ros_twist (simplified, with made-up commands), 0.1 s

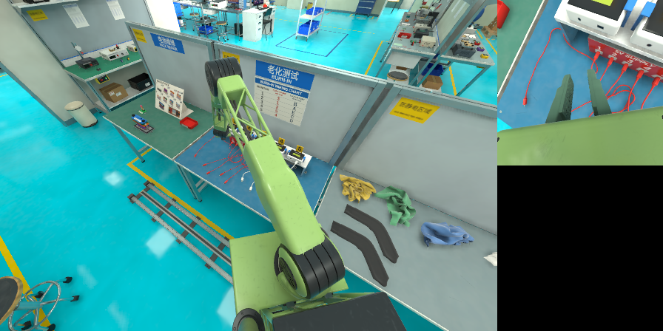R 1034 200 185, 62 -5 -78, -8 -100 0, 26. Base. Head -10 52. Camera 14 182 1088, 61 -11 -79, -17 -99 0

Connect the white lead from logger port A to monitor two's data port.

twist: {linear: {x: -0.021, y: 0.047, z: -0.013}, angular: {x: 0.06, y: -0.07, z: 0.63}}
gripper: {position: 0.026}
cmd_vel: {linear: {x: 0.000, y: 0.000}, angular: {z: 0.00}}
head: {pan: 0.00, tilt: 0.00}
